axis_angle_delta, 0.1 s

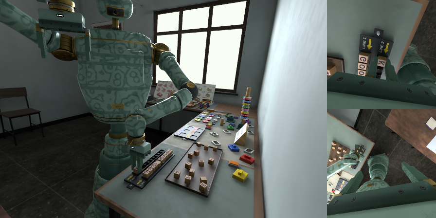R 385 -147 469, 0 0 -100, 0 -100 0, 110. L 387 69 35, -1 1 -100, -71 -70 0, 21. Base. Camera 965 6 437, -93 27 -24, 27 96 4

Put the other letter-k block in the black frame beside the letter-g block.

right position: 0.0 0.0 0.0
left position: 0.0 -0.1 -0.4; gripper: 1.1
base: 0.0 0.0 0.0
